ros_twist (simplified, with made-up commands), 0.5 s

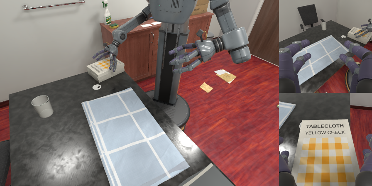R 309 -437 85, 66 -31 -69, -43 -90 0, 151, tips 22 -114 156, 22 114 160, -22 116 159, -22 -116 159. L 561 153 382, 29 -85 -44, -96 -28 -10, 97, tips 22 62 176, 22 -54 176, -22 -54 176, -22 54 176. Camera 1270 272 784, -70 -29 -65, -38 92 0

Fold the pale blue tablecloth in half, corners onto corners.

right_twist: {linear: {x: 0.023, y: -0.021, z: 0.129}, angular: {x: 0.00, y: 0.00, z: 0.00}}
right_gripper: {position: 0.151}
right_thumb: {thumb_x: 0.000, thumb_y: 0.000, thumb_z: 0.000}
right_index: {index_x: 0.000, index_y: 0.000, index_z: 0.000}
right_middle: {middle_x: 0.000, middle_y: 0.000, middle_z: 0.000}
right_ring: {ring_x: 0.000, ring_y: 0.000, ring_z: 0.000}
left_twist: {linear: {x: -0.095, y: -0.185, z: -0.184}, angular: {x: 0.74, y: -0.24, z: -0.47}}
left_gripper: {position: 0.056}
left_thumb: {thumb_x: 0.000, thumb_y: -0.036, thumb_z: -0.013}
left_index: {index_x: 0.000, index_y: 0.038, index_z: -0.039}
left_middle: {middle_x: 0.000, middle_y: 0.038, middle_z: -0.039}
left_ring: {ring_x: 0.000, ring_y: -0.039, ring_z: -0.039}
